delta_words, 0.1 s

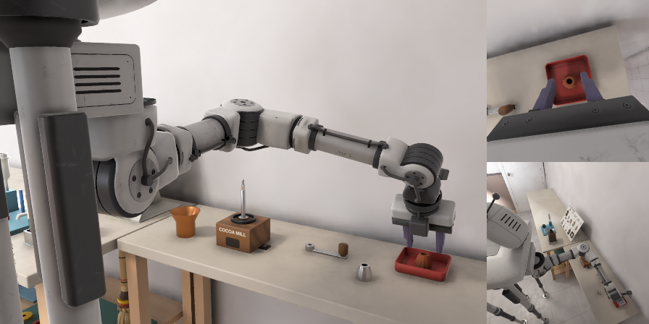R 381 366 840, 28 86 43, 84 -1 -54, 48. Base. Camera 425, 0 21 98, 100 1 0

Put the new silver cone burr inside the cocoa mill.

R left 26 up 33 near 7 tipaway 0 B500500500
